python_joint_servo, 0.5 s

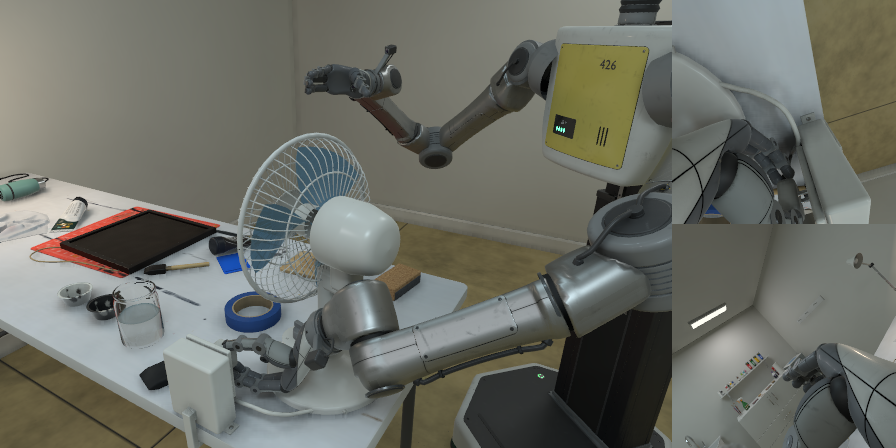R joints 14 44 9 119 -102 39 -119, 574 -214 430, 30 95 -9, 94 -28 19, 104, tips 9 -10 133, 25 112 135, 7 113 135, -11 113 131. L joints 56 42 -78 54 -54 15 -38, 846 183 75, 87 -48 -4, 11 12 99, 35, tips 14 -25 134, 26 -74 135, 7 -78 135, -11 -47 60. Torso joints 703. Camera 839 778 539, -23 -89 -39, -97 25 -1
right.servo_j([0.250, 0.775, 0.163, 2.071, -1.782, 0.674, -2.083])
right.gripper.move(0.104)
right.move_thumb(0.009, -0.010, 0.133)
right.move_index(0.025, 0.112, 0.135)
right.move_middle(0.007, 0.113, 0.135)
right.move_ring(-0.011, 0.113, 0.131)
left.servo_j([0.979, 0.734, -1.368, 0.946, -0.943, 0.255, -0.660])
left.gripper.move(0.035)
left.move_thumb(0.014, -0.025, 0.134)
left.move_index(0.026, -0.074, 0.135)
left.move_middle(0.007, -0.078, 0.135)
left.move_ring(-0.011, -0.047, 0.060)
torso.move(0.703)

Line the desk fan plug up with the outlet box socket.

right.servo_j([0.252, 0.774, 0.160, 2.068, -1.783, 0.674, -2.084])
left.servo_j([0.962, 0.720, -1.328, 0.914, -0.927, 0.273, -0.711])
left.gripper.move(0.020)
left.move_thumb(0.017, -0.053, 0.126)
left.move_index(0.024, -0.061, 0.132)
left.move_middle(0.006, -0.065, 0.131)
left.move_ring(-0.011, -0.046, 0.060)
